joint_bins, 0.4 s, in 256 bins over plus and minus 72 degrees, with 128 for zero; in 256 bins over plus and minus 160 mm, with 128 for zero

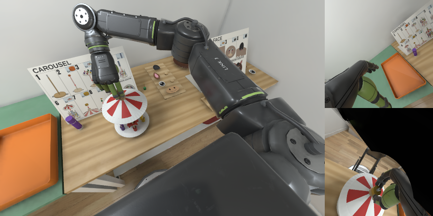R joints 96 12 -87 65 129 -111 -106, 436 -39 254, -1 -2 -100, -98 19 1, 24, tips 14 27 124, 23 66 125, 7 65 124, -10 40 60, -21 40 54. L joints -38 85 87 107 92 -102 12, 331 483 397, -1 0 -100, -100 0 1, 96, tips 15 12 123, 21 -106 124, 4 -106 125, -13 -107 122, -28 -104 102. Torso joints 423. Base. Head -29 54. Camera 87 -32 582, 51 -28 -81, -48 -88 0

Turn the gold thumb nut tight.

130 145 127 147 132 159 170 23 128 128 128 128 128 128 128 128 128 128 129 126 128 129 126 128 129 128 128 128 128 128 255 128 128 128 128 128 128 128 128 128 128 128 128 128 128 128 126 128 128 128 128 128
